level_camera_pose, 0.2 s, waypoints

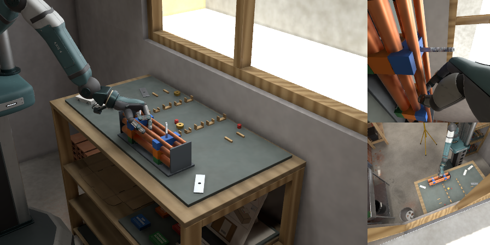R -136 741 1338, 48 70 -53, 83 -17 53, 4, tips 15 34 124, 16 60 125, 7 45 62. Base. Camera 853, 0 47 88, 100 1 0
R466685584548570447583483553004t500500500i500500500m500500500 B500500500

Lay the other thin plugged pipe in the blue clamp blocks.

R466685584548570447583483553008t500496500i500504500
